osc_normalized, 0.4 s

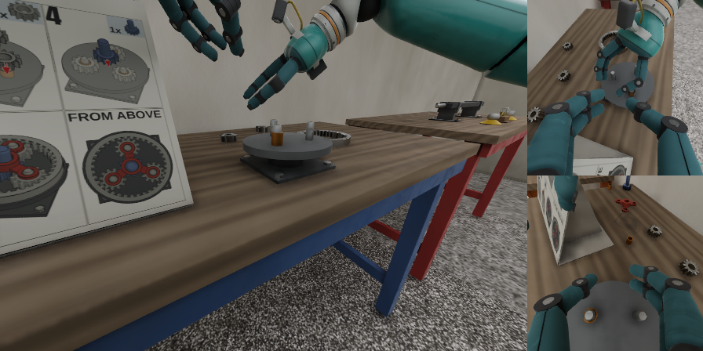R 573 -78 136, 17 74 -65, 99 -12 12, 45, tips 0 -34 146, 12 28 147, -12 28 147. L 511 -25 208, 50 -54 -68, -81 -57 -14, 29, tips 0 24 146, 12 -22 147, -12 -23 147. Base. Camera 192 -18 140, 90 -18 -39, -20 -98 0

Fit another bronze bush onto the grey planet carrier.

[0.188, 0.369, -0.133, -0.013, -0.066, -0.147, 0.54, 0.000, 0.056, -0.020, 0.000, -0.053, -0.014, 0.000, -0.053, -0.014, -0.091, 0.399, 0.392, -0.136, 0.081, 0.120, 0.53, 0.000, 0.000, 0.000, 0.000, 0.000, 0.000, 0.000, 0.000, 0.000, 0.000, 0.000, 0.000]
